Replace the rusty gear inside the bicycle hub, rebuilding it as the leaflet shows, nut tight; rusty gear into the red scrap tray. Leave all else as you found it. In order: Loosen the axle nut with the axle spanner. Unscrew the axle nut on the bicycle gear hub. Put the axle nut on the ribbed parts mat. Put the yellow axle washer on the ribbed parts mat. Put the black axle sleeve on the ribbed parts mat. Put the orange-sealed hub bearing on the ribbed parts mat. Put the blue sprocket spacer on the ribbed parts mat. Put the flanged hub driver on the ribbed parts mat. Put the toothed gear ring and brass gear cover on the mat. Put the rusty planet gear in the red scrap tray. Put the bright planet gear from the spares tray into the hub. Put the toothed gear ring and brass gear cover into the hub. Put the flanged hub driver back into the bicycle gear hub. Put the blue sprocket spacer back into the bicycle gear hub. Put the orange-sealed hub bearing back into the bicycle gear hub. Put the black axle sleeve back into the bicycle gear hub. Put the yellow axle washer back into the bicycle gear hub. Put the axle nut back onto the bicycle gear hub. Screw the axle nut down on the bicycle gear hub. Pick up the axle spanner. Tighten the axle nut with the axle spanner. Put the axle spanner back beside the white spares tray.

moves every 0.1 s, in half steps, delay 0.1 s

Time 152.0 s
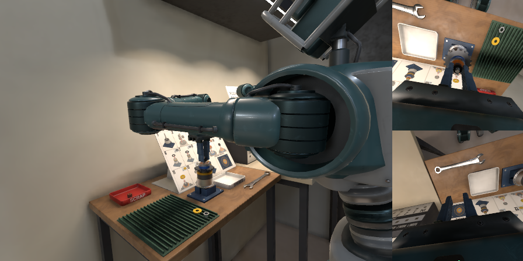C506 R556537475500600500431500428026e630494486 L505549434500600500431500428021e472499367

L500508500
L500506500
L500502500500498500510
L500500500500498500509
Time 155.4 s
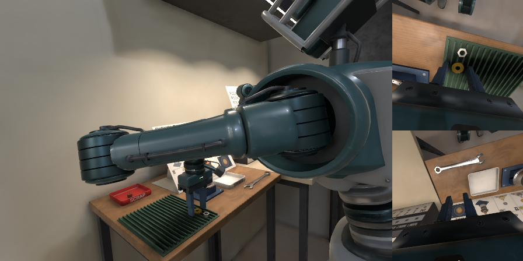C506 R556537475500600500431500428026e629494486 L497580398500600500431500428044e462515333

L500502500500500500472
hold
hold
hold
hold
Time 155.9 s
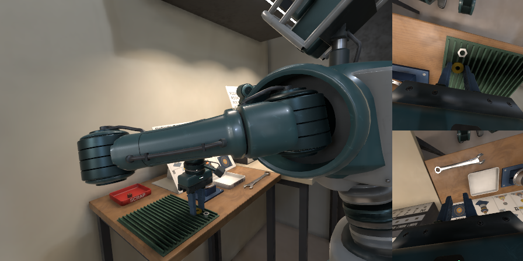C506 R556537475500600500431500428026e629494486 L497580398500600500431500428027e462515333

hold
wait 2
L500486500
L500470500
L501452504e496470501
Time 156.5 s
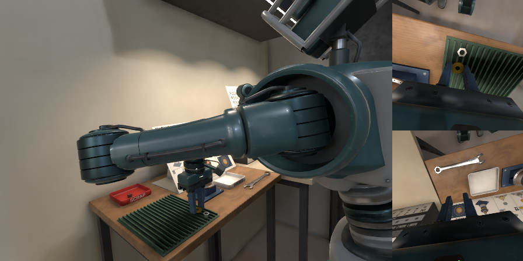C506 R556537475500600500431500428026e629494486 L497578398500600500431500428026e462515333

L504438513
L507424527
L511418540
L512420552
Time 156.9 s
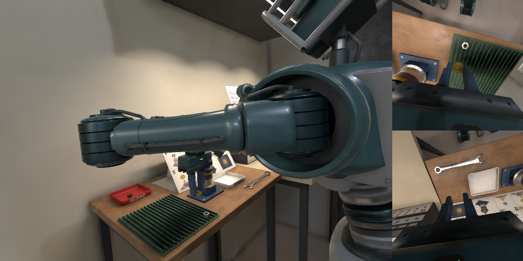C506 R556537475500600500431500428026e629494486 L498564402500600500431500428026e461508336

L514424560
L515430567
L516438571
L518446578
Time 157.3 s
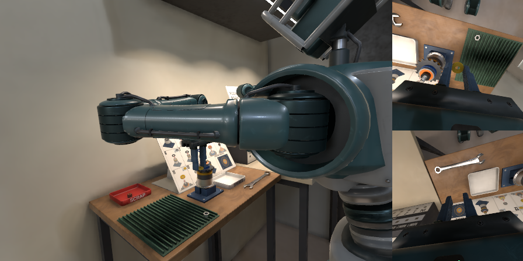C506 R556537475500600500431500428026e629494486 L501549415500600500431499428026e464501349

L518454581501500499500e532466570
L516476571e530478560
L514498557
L507510533
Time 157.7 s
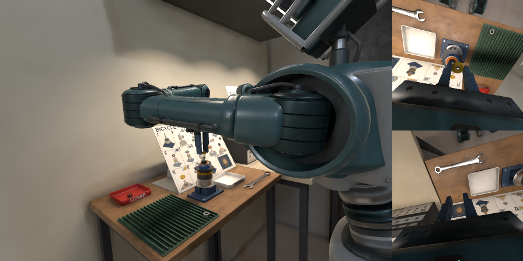C506 R556537475500600500431500428026e629494486 L505541431500600500431500428026e470495364

L501512513500500500500
L499512501
L499510499
hold
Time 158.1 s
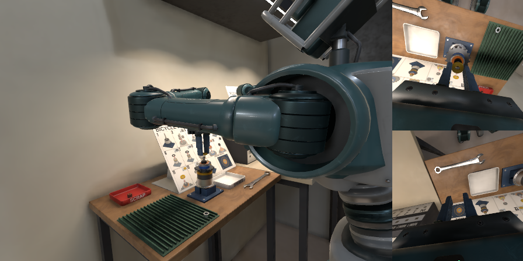C506 R556537475500600500431500428026e629494486 L505543434500600500431500428026e472496368

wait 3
L500502500
L500504500
L500508500
L500510500
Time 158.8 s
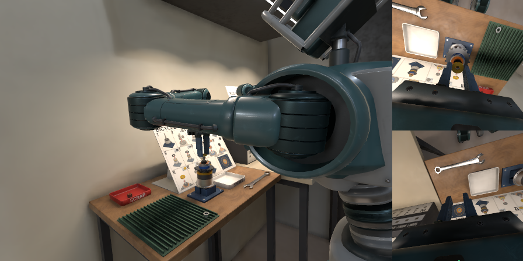C506 R556537475500600500431500428026e629494486 L505544434500600500431500428026e472496367

L500512500
L500512500
L500510500
L500510500
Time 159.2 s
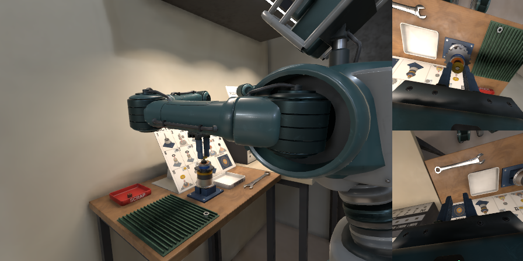C506 R556537475500600500431500428026e630494486 L505547434500600500431500428026e472498367

L500510500
L500510500
L500506500
L500502500500500500510
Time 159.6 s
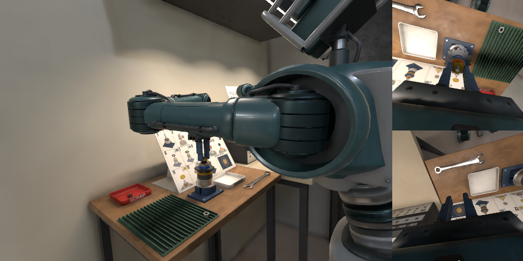C506 R556537475500600500431500428026e629494486 L505549434500600500431500428026e472499367

L500500500500500500508
hold
hold
hold
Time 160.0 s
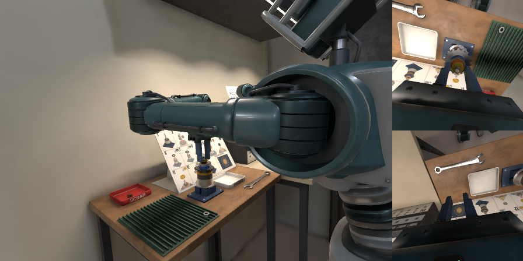C506 R556537475500600500431500428026e629494486 L505549434500600500431500428034e472499367

hold
L500478500
L501456496
L500458477500506500500
L499478456500514500500
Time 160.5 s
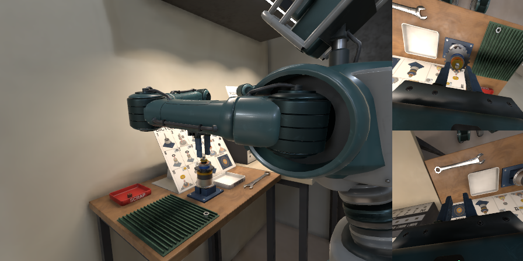C506 R556537475500600500431500428026e629494486 L505543433500600500431500428034e472497367

L496508428500516500500
L497532408500516500500
L497550402500516500500e467522418
L497562405500516500496
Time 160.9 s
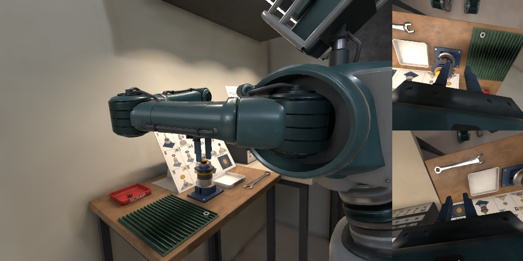C506 R556537475500600500431500428026e630494486 L505546417500600500423500437034e467498356

L498572412499516499500
L498576421500516500500
L498586429499516501500
L498588441499516501500
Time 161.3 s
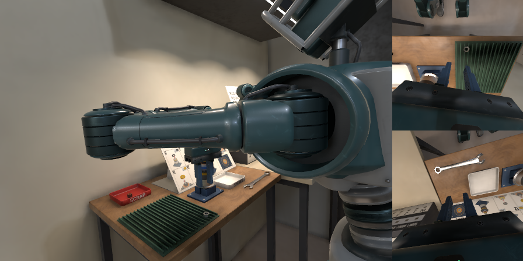C506 R556537475500600500431500428026e630494486 L504562399500600501416500447030e462505339

L499574462500516500500
L499554482500516500500
L500530494500512500500
L499514499500506500500
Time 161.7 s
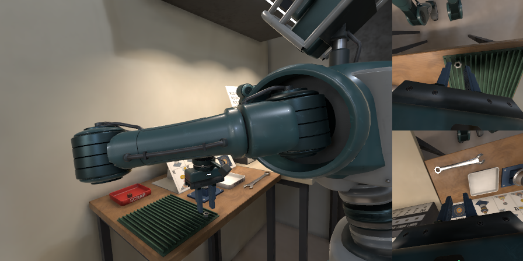C506 R556537475500600500431500428026e630494486 L504576391500600500410500457030e462513330

hold
L500502500500502500500
hold
hold
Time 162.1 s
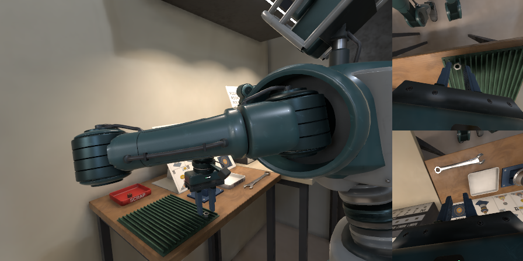C506 R556537475500600500431500428026e629494486 L504577391500600500409500459030e462514330

hold
L499508501
L499516501
L500514500
L500508500
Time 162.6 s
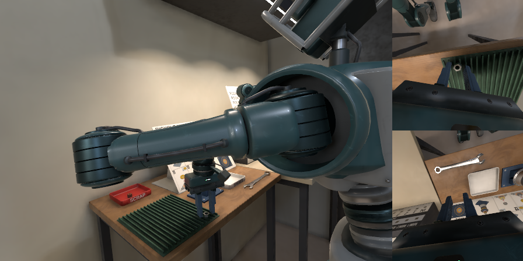C506 R556537475500600500431500428026e629494486 L504579391500600500409500459030e462515330

hold
hold
L500500500500500500477
hold
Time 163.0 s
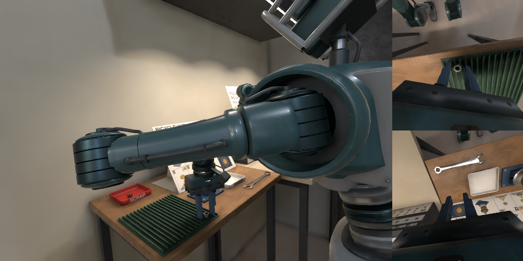C506 R556537475500600500431500428026e629494486 L504580391500600501409500459030e462516330

hold
hold
hold
hold
L501486499e499486501
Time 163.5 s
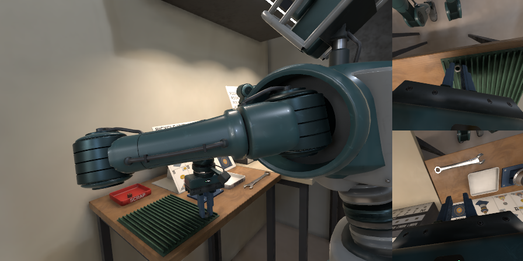C506 R556537475500600500431500428026e629494486 L504580391500600501409500459016e462516330

L501470501
L501452507500494500500
L501438516499486499500
L501422533499482499500
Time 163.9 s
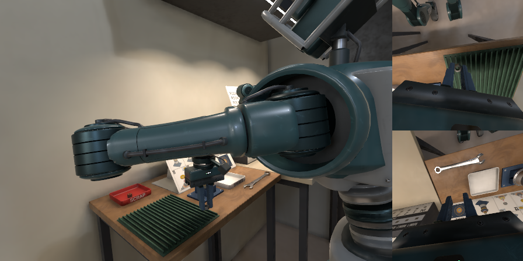C506 R556537475500600500431500428026e629494486 L504572392500600501410500456016e461512331

L502414551500482500500
L502418565500484500500
L503424575500484500500
L502430582500484500500e519460577
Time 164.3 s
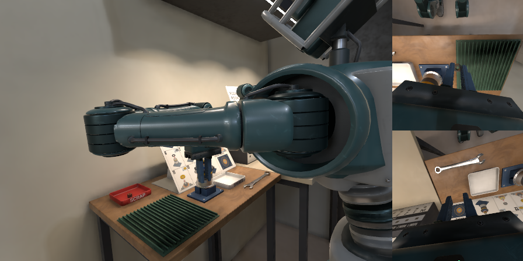C506 R556537475500600500431500428026e629494486 L504555404500600500417500445016e462505340

L503438586500482500500e525458577
L502446591500482500500
L503458592500484500500
L502480579501484501500
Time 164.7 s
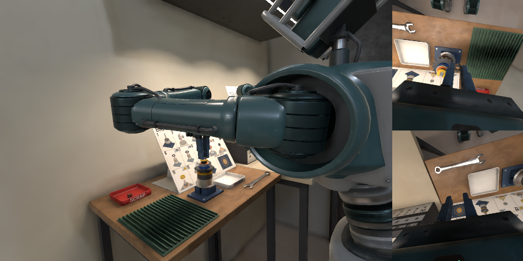C506 R556537475500600500431500428026e629494486 L505542423500600499425500434016e467496357

L501500564503484500500
L500510537503490500500
L500512511
L500512500
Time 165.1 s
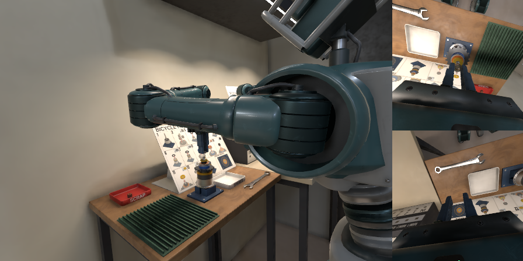C506 R556537475500600500431500428026e629494486 L505542434500600500431500428016e472495367

L499510499
hold
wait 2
L500502500
hold
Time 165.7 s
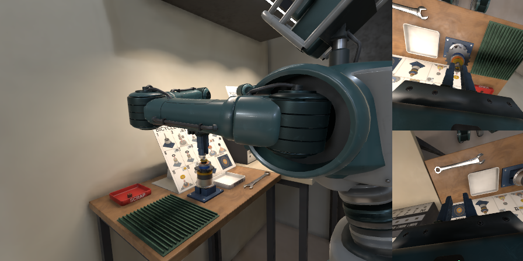C506 R556537475500600500431500428026e629494486 L505543434500600500431500428016e472496367

L500504500
L500506500
L500510500
L500510500500498500500
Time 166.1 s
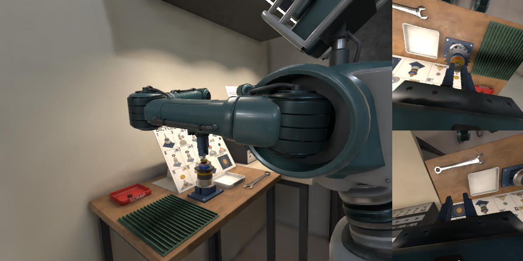C506 R556537475500600500431500428026e630494486 L505544434500600500431500428016e472497367

L500508500
L500502500500500500500
L500500500
hold
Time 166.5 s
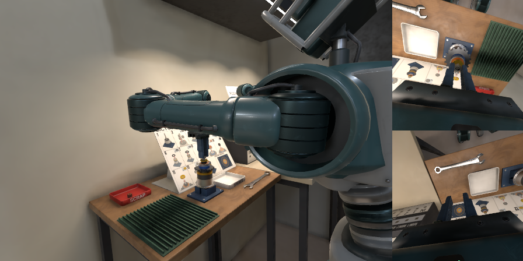C506 R556537475500600500431500428026e630494486 L505546434500600500431500428016e472498367

hold
L500502500
hold
L500502500
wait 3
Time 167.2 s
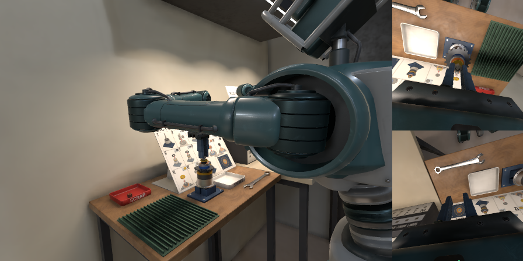C506 R556537475500600500431500428026e629494486 L505546434500600500431500428016e472498367

L500502500
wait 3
L500502500
hold
hold
L501502499500548500500
L501504499500596500500e500500500
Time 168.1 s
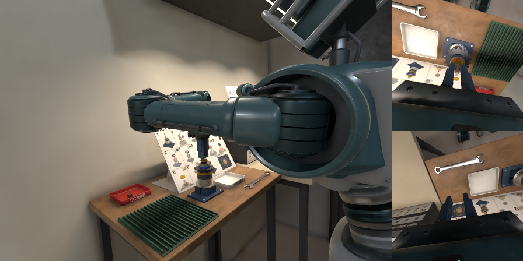C506 R556537475500600500431500428026e629494486 L505546434500600500431500428016e472498367

L501504499500614500500
L501504499500614500500
L501504499500616500500
L501504499500618500500
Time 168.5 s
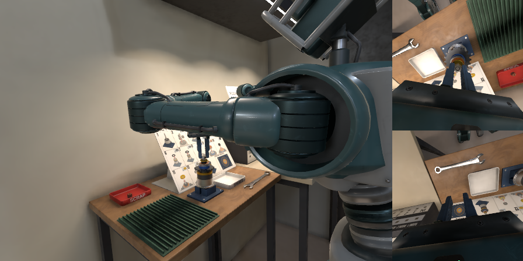C506 R556537475500600500431500428026e629494486 L505546434500600500400500495016e472499367

L501504499500618500500e500502500
L501504499500616500500
L500504500500618500500
L500504500500618500500
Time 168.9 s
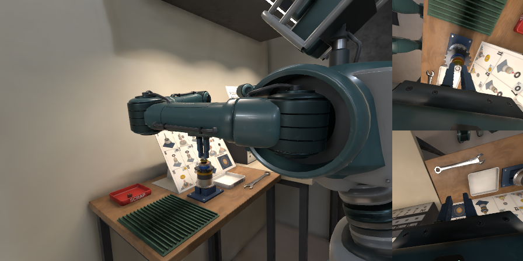C506 R556537475500600500431500428026e629494486 L505546434500600500431500573016e472500368

L500504500500616500500e500500500
L500504500500616500500
L500504500500616500500
L500504500500618500500
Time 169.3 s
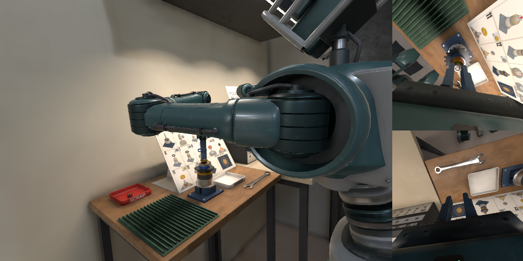C506 R556537475500600500431500428026e629494486 L505547434500600500510500600016e472500368

L500504500501616499500e500500500
L500504500501616499500
L500504500500616500500
L500504500500612500500
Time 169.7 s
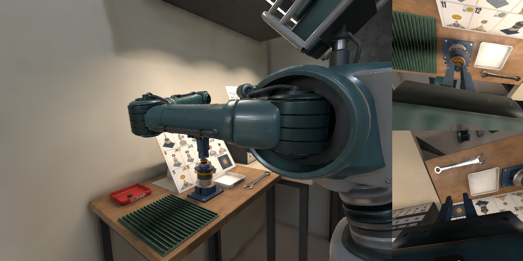C506 R556537475500600500431500428026e629494486 L505547434500600500582500558016e472501368

L500504500501580499500
L500504500501544499510
L500504500500518500508
hold
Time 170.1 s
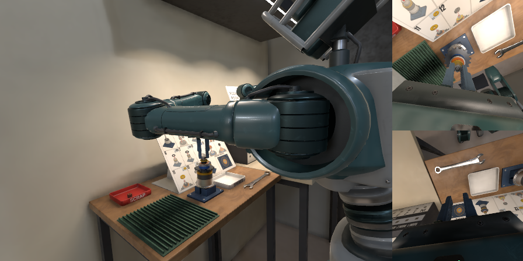C506 R556537475500600500431500428026e629494486 L505547434500600500600500502017e472502368

hold
L500498500501492499500e500490500
L500498500500452500500
L500500500500410500500
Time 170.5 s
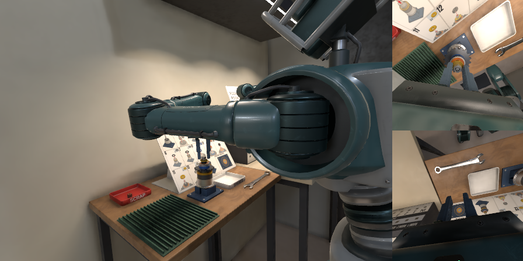C506 R556537475500600500431500428026e629494486 L505547434500600500600500502024e472502368

L501502501500390500500
L500500500500384500500
L500500500500384500500e500496500
L500500500500382500500
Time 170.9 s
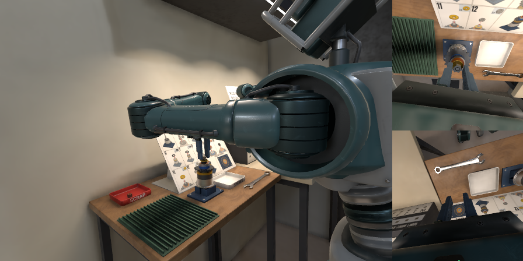C506 R556537475500600500431500428026e629494486 L505547434500600500573500569024e472502368

L500500500500384500500
L500500500500384500500e501492501
L500500500499384499500
L500500500499384499500
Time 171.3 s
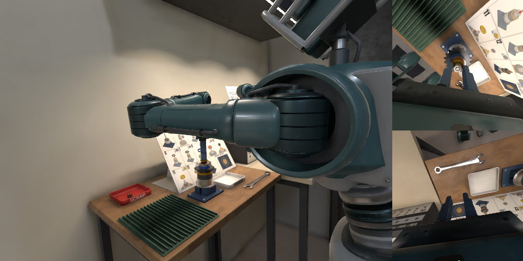C506 R556537475500600500431500428026e630494486 L505547434500600500495500600024e472500368

L500500500500384500500
L500500500499384501500e501490501
L500500500499384499500
L500500500500384500500
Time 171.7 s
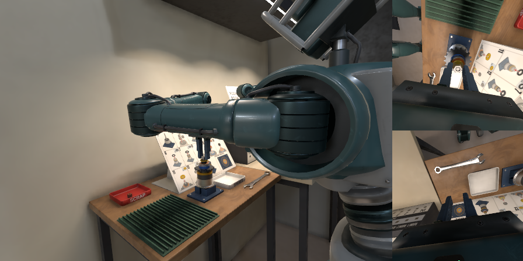C506 R556537475500600500431500428026e629494486 L505547434500600500421500561024e472500368

L500500500500384500500
L500500500500384500500
L500500500500384500500e499490496
L500500500500384500500
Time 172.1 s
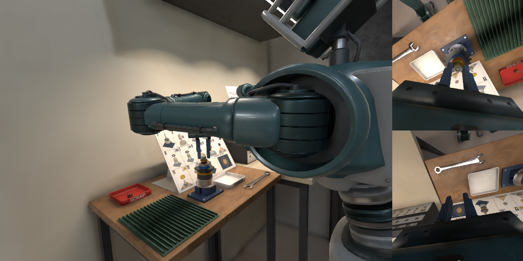C506 R556537475500600500431500428026e629494486 L505547434500600500402500481024e472499368

L500498500500384500500
L500500500499382499500
L500500500500384500500e499492496
L500500500500384500500
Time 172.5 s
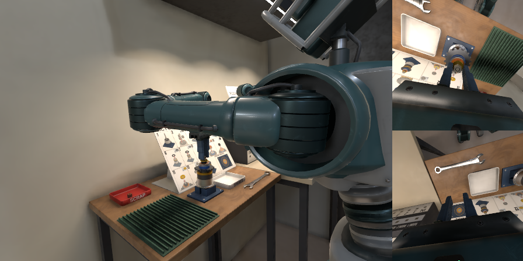C506 R556537475500600500431500428026e630494486 L505547434500600500451500413024e472498367

L500500500500384500500
L500500500500390500500
L500500500500422500500
L500500500500458500484
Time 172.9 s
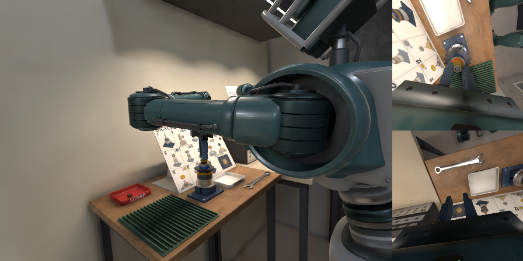C506 R556537475500600500431500428026e630494486 L505547434500600500532500405024e472497367

L500500500501482499500
hold
L500500500500500500500
hold
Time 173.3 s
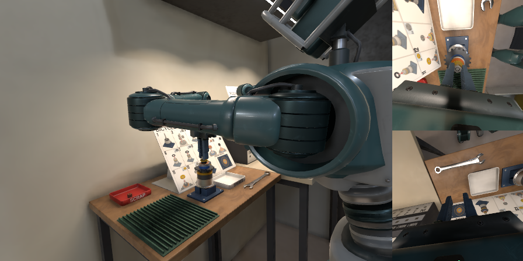C506 R556537475500600500431500428026e630494486 L505547434500600500550500414016e472497367

hold
L500500500500548500500e501494501
L500498500500596500500
L500498500500616500500
